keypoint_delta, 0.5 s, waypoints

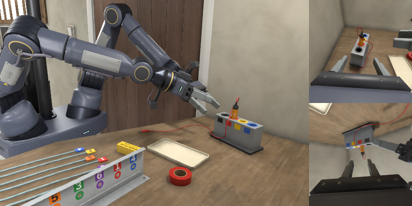R 165 202 734, 91 39 15, -16 0 99, 42. L 206 267 828, 63 50 -60, -69 0 -72, 80. Camera 367, 1 29 96, 100 -2 0

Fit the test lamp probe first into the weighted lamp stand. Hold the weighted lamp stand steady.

R500501500500499499500499499 L472487508513502507504502515
